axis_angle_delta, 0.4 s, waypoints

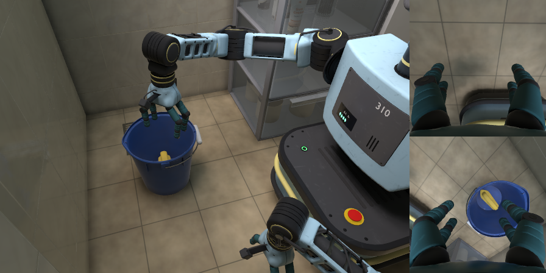R 543 -229 360, 7 8 -99, 71 -70 -1, 81, tips 19 -49 131, 19 49 131, -19 49 131, -19 -48 131. L 367 141 167, 0 0 -100, 0 -100 0, 112, tips 19 66 131, 19 -66 131, -19 -66 131, -19 66 131. Camera 609 366 912, -20 -67 -71, -96 29 0

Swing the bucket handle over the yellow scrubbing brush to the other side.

right position: 1.6 -0.3 3.1; rotation: -0.15 -0.99 0.00 3.5; gripper: 8.1; thumb: 0.0 0.0 0.0; index: 0.0 0.0 0.0; middle: 0.0 0.0 0.0; ring: 0.0 0.0 0.0
left position: 0.0 0.0 0.0
